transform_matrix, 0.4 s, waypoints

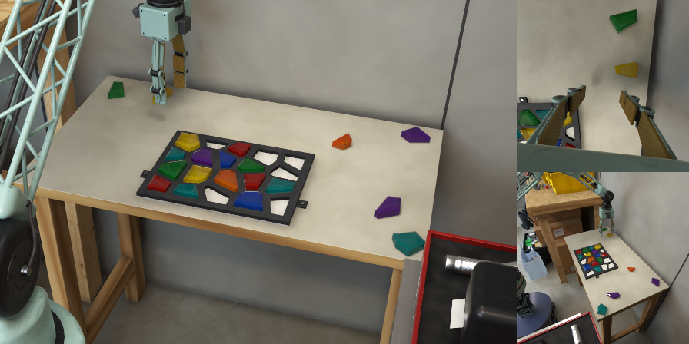R 971 79 933, -2 -1 -100, 99 -16 -2, 88. Camera -609 -572 1935, 77 20 -60, 27 -96 2
matrix: 0.156 0.988 -0.024 0.971 0.988 -0.156 -0.011 0.079 -0.015 -0.022 -1.000 0.933; gripper: 0.088

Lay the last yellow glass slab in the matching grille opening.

matrix: 0.197 0.980 0.002 1.032 0.980 -0.197 -0.003 0.129 -0.002 0.002 -1.000 0.911
